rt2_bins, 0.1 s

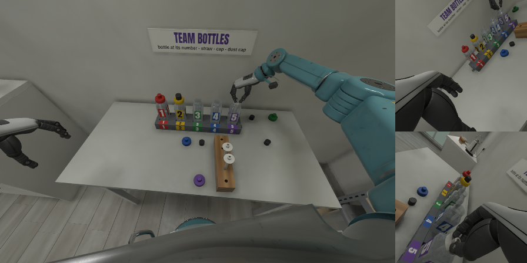R 615 -304 204, 0 0 -100, 50 87 1, 8, tips 15 32 125, 22 56 126, 4 55 125. L 397 373 293, 0 0 -100, -90 43 0, 85, tips 15 3 124, 21 -97 125, 4 -97 125. Base. Camera 127 -13 621, 61 -11 -78, -18 -98 0

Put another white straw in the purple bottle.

0 128 128 133 128 128 128 226 128 127 128 128 130 128 128 129 128 128 128 128 128 128 128 31 128 128 128 128 128 128 128 128 128 128 128 128
